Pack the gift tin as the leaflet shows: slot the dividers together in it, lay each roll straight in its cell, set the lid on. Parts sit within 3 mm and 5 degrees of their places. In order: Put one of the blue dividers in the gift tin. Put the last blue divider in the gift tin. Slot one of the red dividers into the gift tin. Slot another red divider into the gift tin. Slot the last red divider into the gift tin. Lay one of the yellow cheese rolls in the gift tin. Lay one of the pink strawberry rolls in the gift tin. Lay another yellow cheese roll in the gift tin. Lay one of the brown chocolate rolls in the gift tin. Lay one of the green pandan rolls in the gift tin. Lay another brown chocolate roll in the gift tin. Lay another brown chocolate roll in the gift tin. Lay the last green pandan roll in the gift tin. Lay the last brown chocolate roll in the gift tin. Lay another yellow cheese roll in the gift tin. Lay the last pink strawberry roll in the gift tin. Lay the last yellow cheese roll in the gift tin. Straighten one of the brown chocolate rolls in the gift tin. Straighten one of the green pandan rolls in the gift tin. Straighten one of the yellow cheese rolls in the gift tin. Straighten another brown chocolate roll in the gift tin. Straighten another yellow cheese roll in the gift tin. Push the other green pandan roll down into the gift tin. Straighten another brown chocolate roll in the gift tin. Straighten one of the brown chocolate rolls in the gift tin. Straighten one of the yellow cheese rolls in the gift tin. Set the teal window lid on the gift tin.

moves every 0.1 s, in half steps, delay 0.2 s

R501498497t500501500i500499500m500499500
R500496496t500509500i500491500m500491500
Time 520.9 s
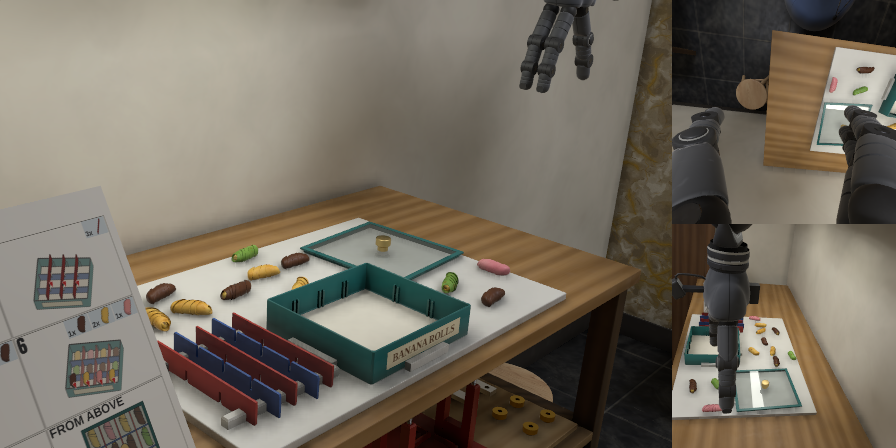C520 R599552602500600500435500424152t500408677i515590678m485590678e701434630

R500494496t500512500i500488500m500488500
Rt500511500i500489500m500489500
Rt500509499i500490499m500490499
R499496498t500507500i500489500m500489500
Rt500506500i500489500m500489500
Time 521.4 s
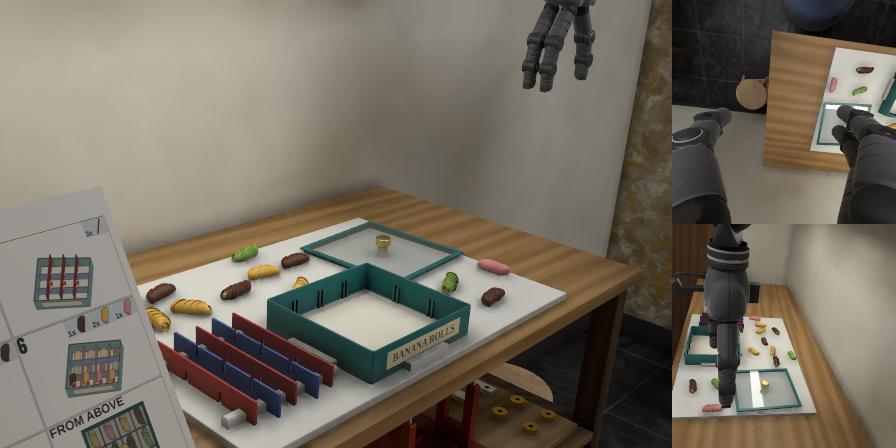C520 R599552602500600500435500424137t500420677i515579679m485579679e701434630

Rt500506500i500489500m500489500
Rt500507500i500489500m500489500
R500496496t500507500i500489500m500489500
R501494493t500508500i500489500m500489500
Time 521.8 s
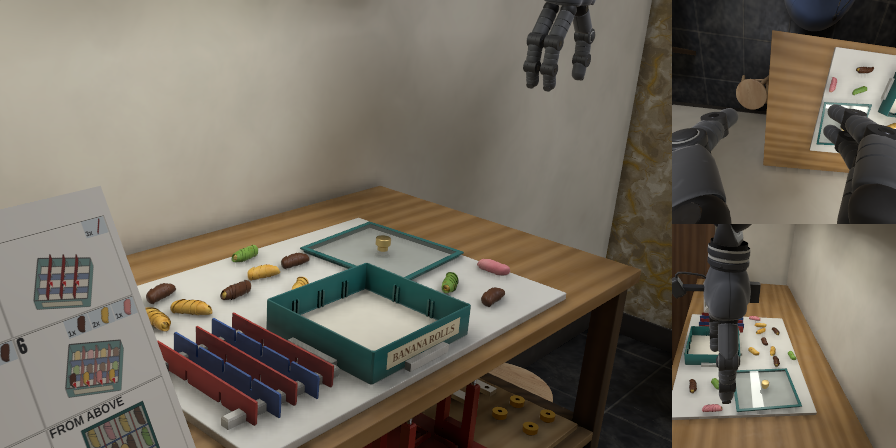C520 R599551602500600500435500424116t500428677i515566678m485566678e701434630

Rt500508500i500489500m500489500
Rt500509500i500488500m500488500
Rt500509500i500488500m500488500
Rt500509500i500488500m500488500
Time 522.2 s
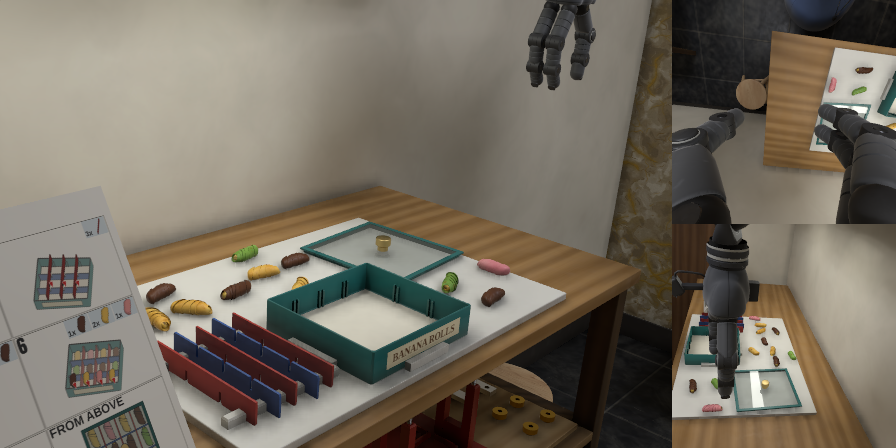C520 R599551602500600500435500424094t500437677i515553678m485553678e701434630

Rt500509500i500488500m500488500
Rt500510500i500488500m500488500 B500502500
Rt500511500i500487500m500487500 B501509499
Rt500512500i500487500m500487500 B502520498
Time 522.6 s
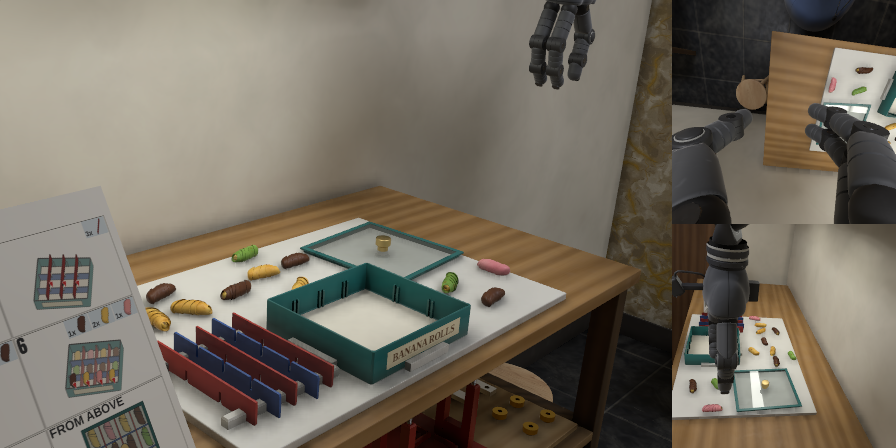C520 R599551602500600500435500424070t500447677i515539678m485539678e701434630

Rt500512500i500487500m500487500 B502531497
Rt500513500i500488500m500488500 B503540497
Rt500513500i500494500m500494500 B504549496
Rt500513500i500496500m500496500 B505557495
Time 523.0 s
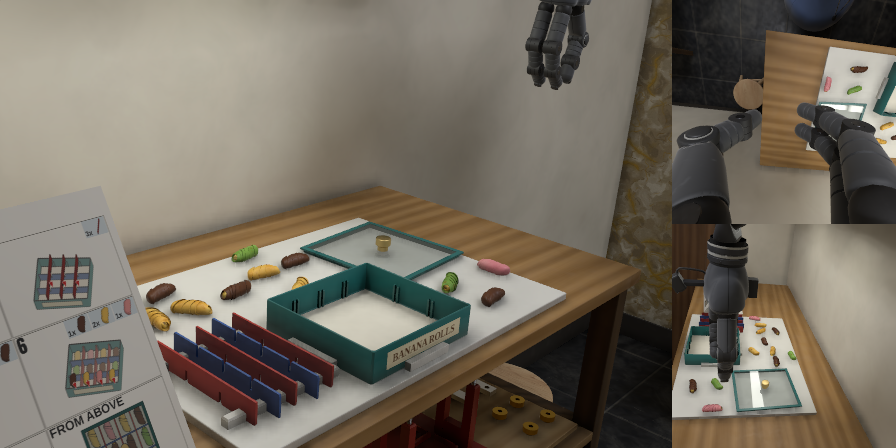C520 R595551597500600499434499425041t500461677i515524679m485524679e696434624

Rt500513500 B505562494
Rt500503499i500496499m500496499 B505567494
Rt500508496i500492497m500492497 B506570494
Rt500503499i500498499m500498499 B506571494
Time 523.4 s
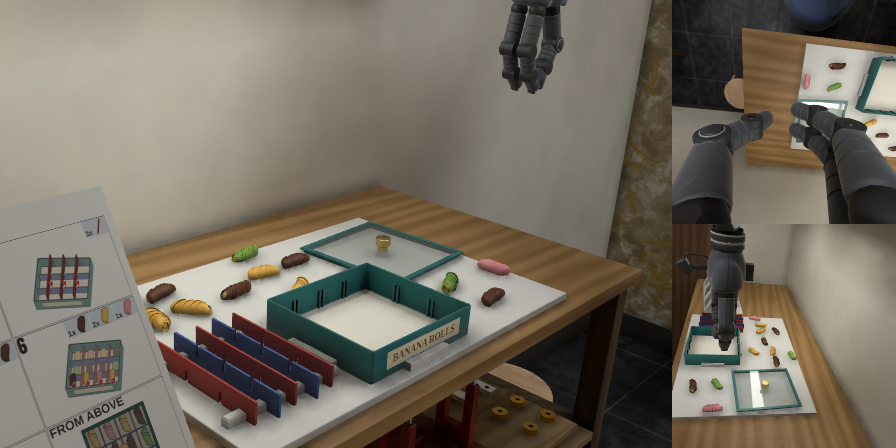C520 R580551582500600500433500425019t500476677i515518679m485518679e682434608

Rt500508498i500496499m500496499 B506569495
Rt500510497i500495498m500495498 B505566495
B505562495
Rt500496502i500505501m500505501 B505557495
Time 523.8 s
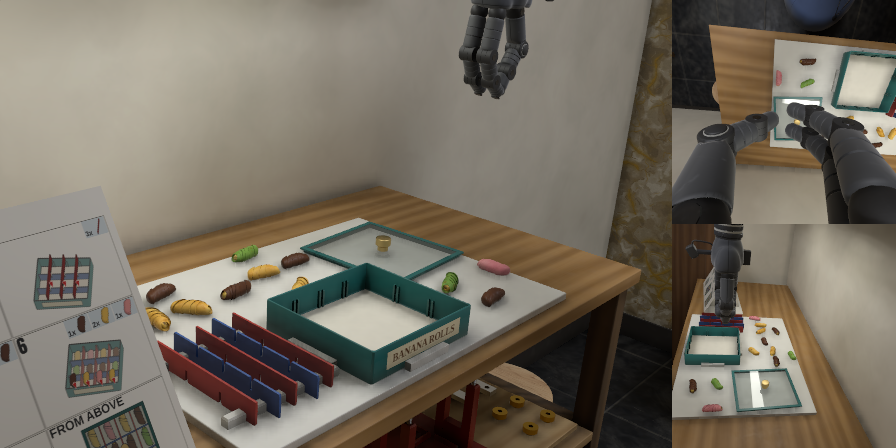C520 R562551563500600500432500427008t500482675i515513677m485513677e664434588

Rt500493504 B504548496
Ri500507503m500507503 B503539497
B502530497
B501519498
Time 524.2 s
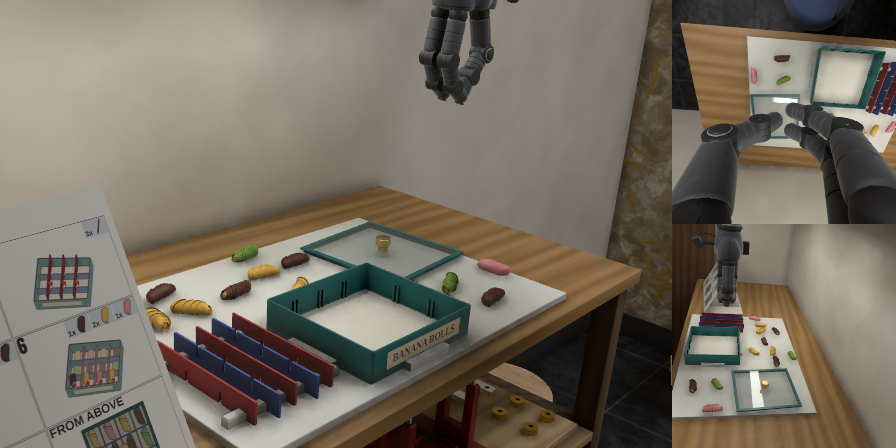C520 R546551549500600500431500428006t500485675i515513677m485513677e650434572

hold
hold
hold
hold
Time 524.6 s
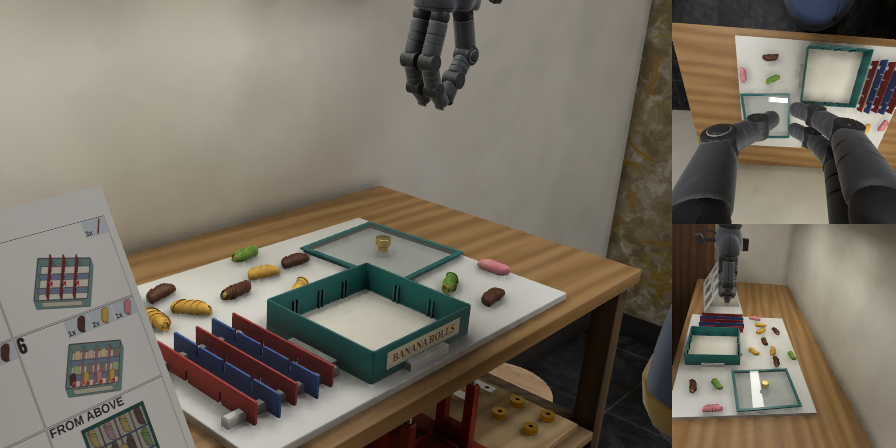C520 R541551543500600500431500428012t500482677i515516678m485516678e645434566

hold
R497496495 E498500
E481497
E453493
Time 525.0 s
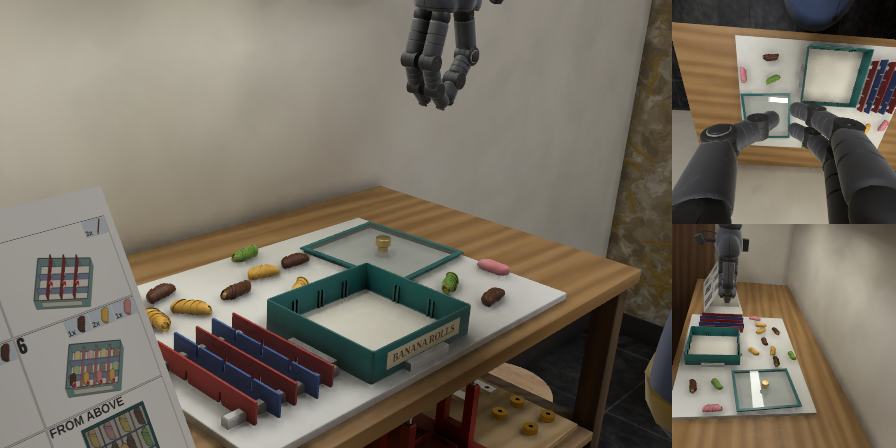C520 R541551543500600500431500428011t500482677i515516678m485516678e644434566

E426488
E414487
E426488
hold
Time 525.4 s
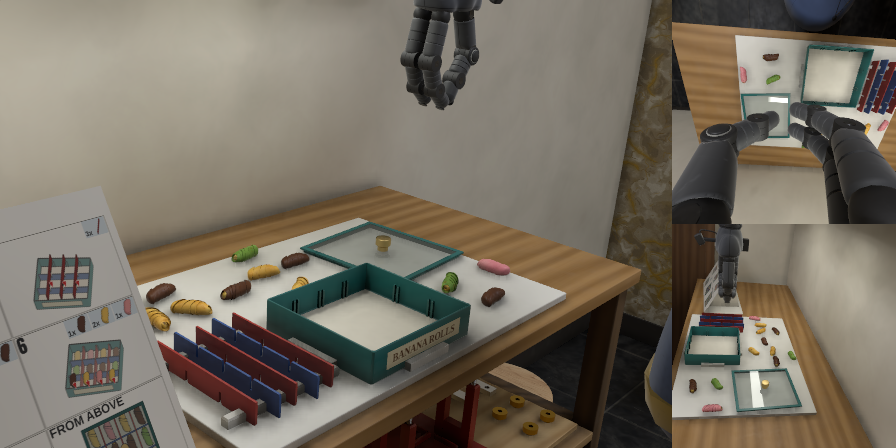C520 R541551544500600500431500428011t500482677i515516678m485516678e644434566

hold
hold
hold
hold
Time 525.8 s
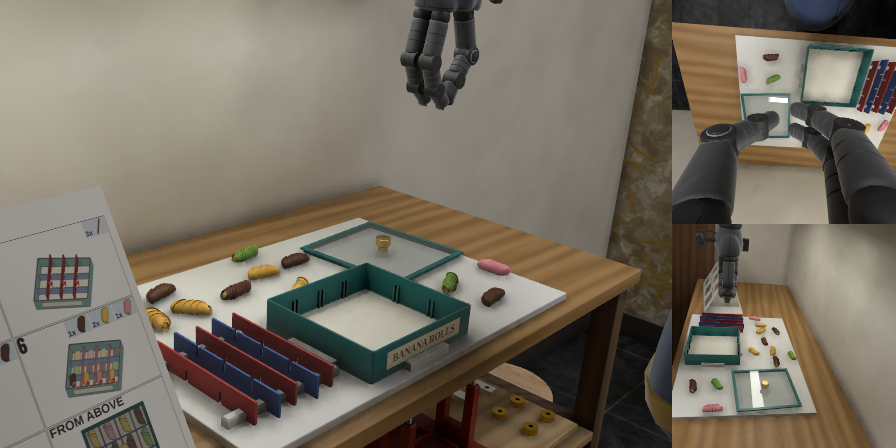C520 R541551543500600500431500428011t500482677i515516678m485516678e644434566

hold
hold
R487512479
R471528460
R452546439
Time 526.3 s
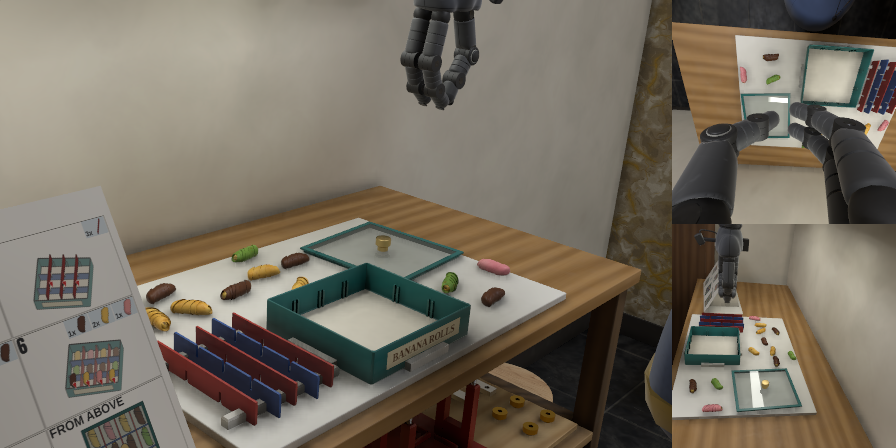C520 R541551543500600500431500428011t500482677i515516678m485516678e644434566

R442556426e409518500
R437562416e397520495
R434562417e394528493
R434564417e392534489
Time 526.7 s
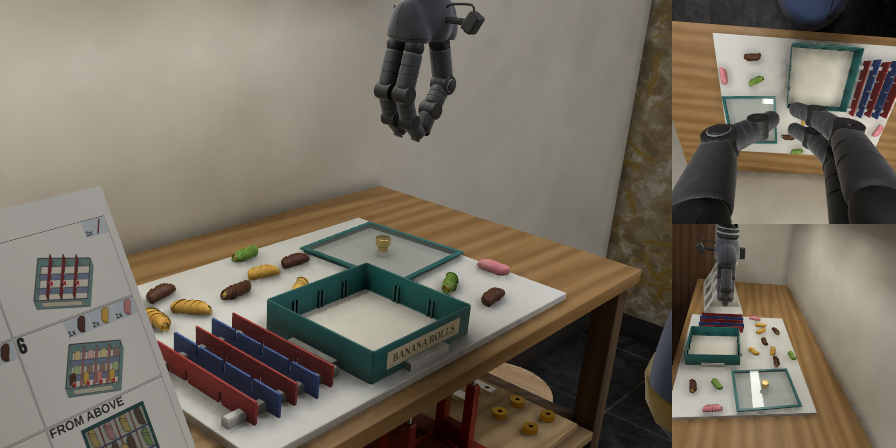C520 R531562531501600500431500428011t500482677i515516678m485516678e629436566

R434564417
R435564415
R435564415e391548478
R434564417e392546470
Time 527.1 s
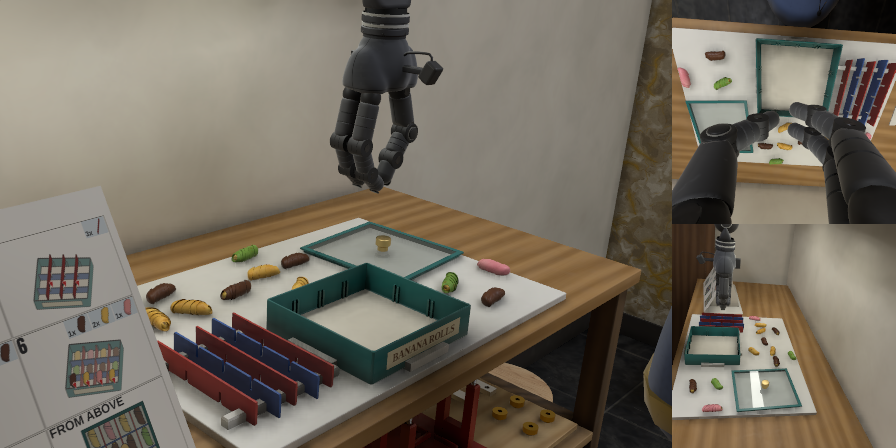C520 R517576513501600500431501428011t500482677i515516678m485516678e605442563

R432564415e393546463
R434564417
R435564418
R437568422
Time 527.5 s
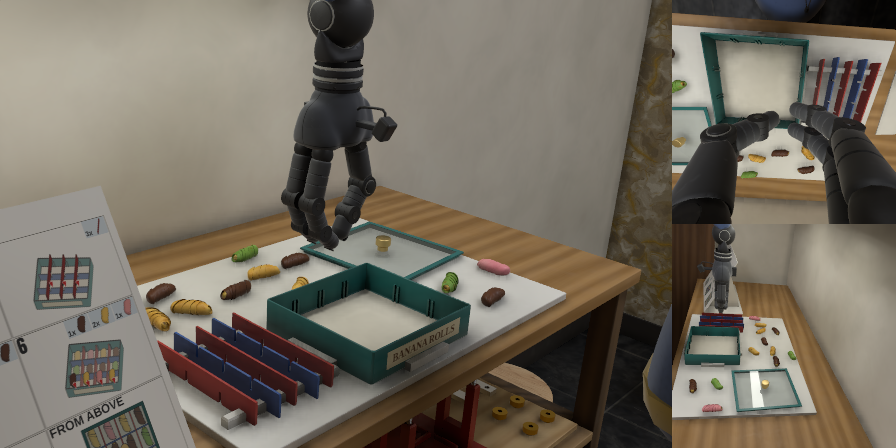C520 R503590496501600500431501428011t500482677i515516678m485516678e581450556

R441568427e412556453
R457562446502500501500e433548462
R474548466e457540477
R491528485500500503500
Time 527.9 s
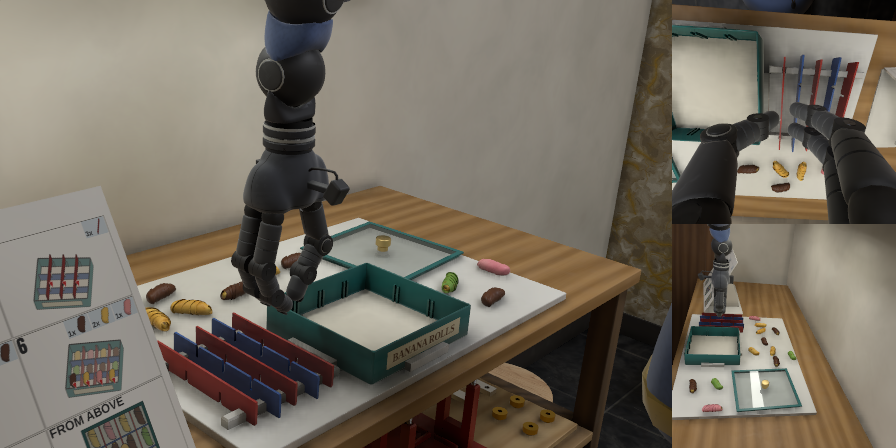C520 R490604480501600500431500428011t500482677i515516678m485516678e561462546

R498508496
hold
hold
hold
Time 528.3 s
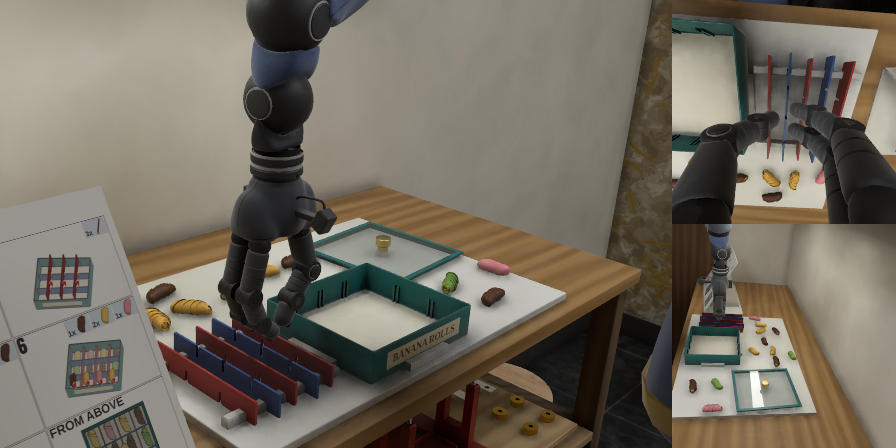C520 R488610478500600500431500428011t500482677i515516678m485516678e555467543

hold
R498498499
R498498499
hold
hold
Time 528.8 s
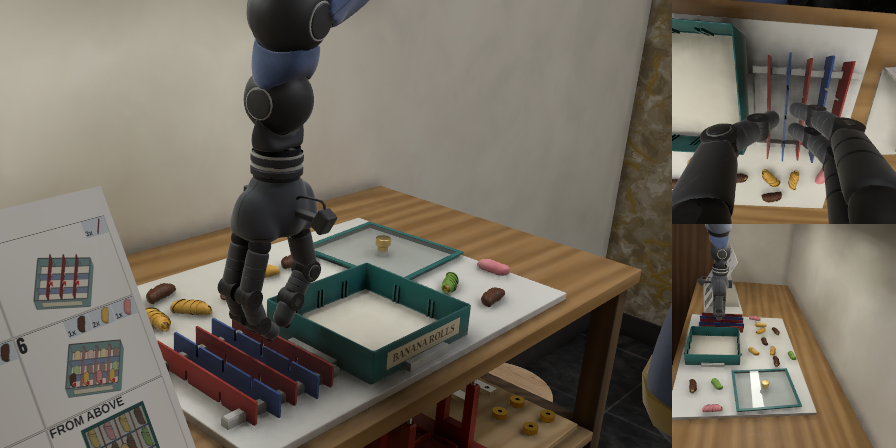C520 R488610478500600500431500428011t500482677i515516678m485516678e555467543

R493516496
R488532495
R493534496
R497524497
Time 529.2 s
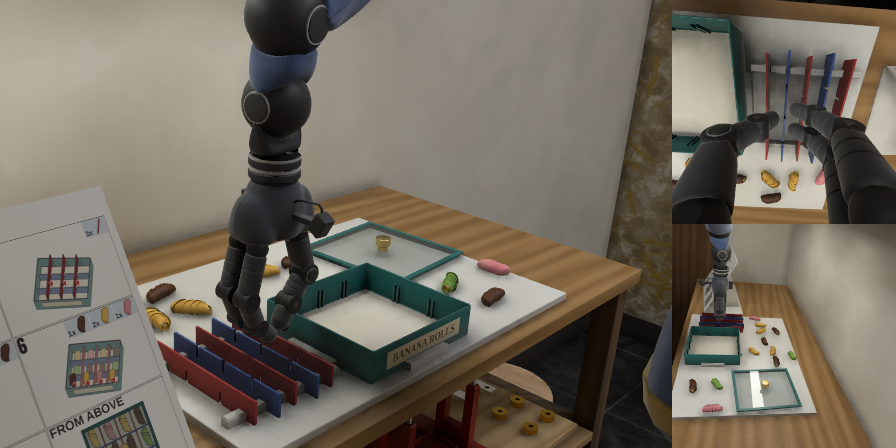C520 R487612477500600500431500428011t500482677i515516678m485516678e555468543

R500518497
R500512497t500504500i500495500m500495500
R500506497t500505500
R500504497t500505500i500494500m500494500
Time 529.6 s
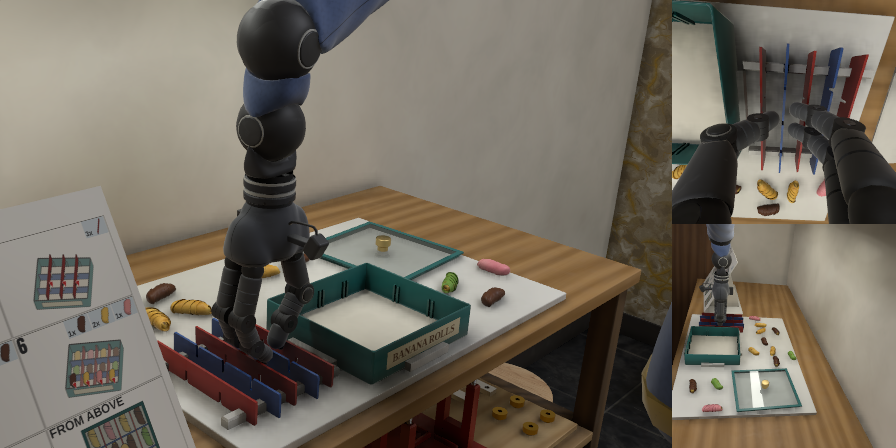C520 R486618478500600500431500428011t500482677i515516678m485516678e552473543

R500504497t500505500i500494500m500494500
R500504497t500505500i500495500m500495500
R501504498t500504498i500497498m500497498
R501504498t500512494i500491495m500491495
